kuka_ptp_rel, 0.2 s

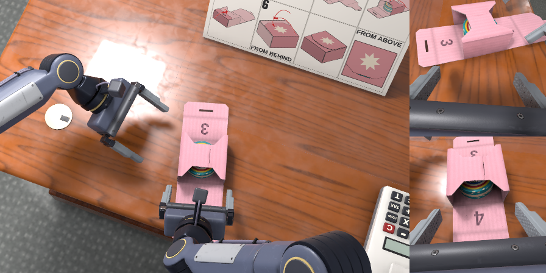R joints -10 38 24 136 54 -51 131, 425 -52 46, 70 10 -71, 14 -99 0, 110. L joints 36 67 59 78 -25 65 95, 530 77 48, -16 -75 -64, -98 20 0, 110. Torso joints 403. Base. Camera 139 -130 1294, 31 7 -95, 22 -97 0

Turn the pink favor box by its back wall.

R: PTP_REL {A1 1.05, A2 3.74, A3 -1.02, A4 -1.34, A5 -3.79, A6 -1.29, A7 1.65}
